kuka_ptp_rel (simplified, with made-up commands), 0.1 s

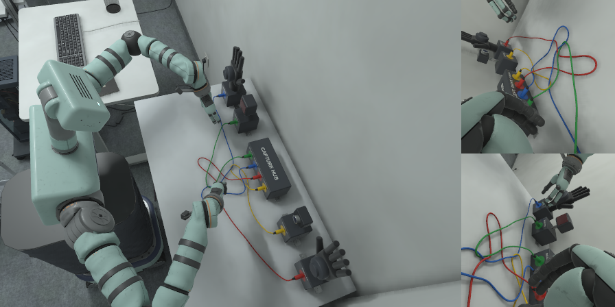R joints 57 91 -32 127 105 -55 3, 496 -220 942, 30 -1 -95, 46 88 14, 23, tips 13 22 104, 18 57 105, 3 57 105. L joints 92 65 -63 103 111 -69 -7, 574 122 931, 28 13 -95, -19 98 8, 43, tips 13 -11 105, 18 -67 105, 3 -67 105. Torso joints 148. Base. Camera 335 -550 1872, 23 45 -86, 94 -33 8

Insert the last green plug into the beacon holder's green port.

R: PTP_REL {A1 0.02, A2 -0.05, A3 -0.02, A4 -0.04, A5 0.00, A6 -0.03, A7 -0.01}
R: GRIP(22.5)
L: PTP_REL {A1 -0.05, A2 0.96, A3 0.69, A4 1.21, A5 1.02, A6 0.12, A7 -0.13}
L: GRIP(43.0)
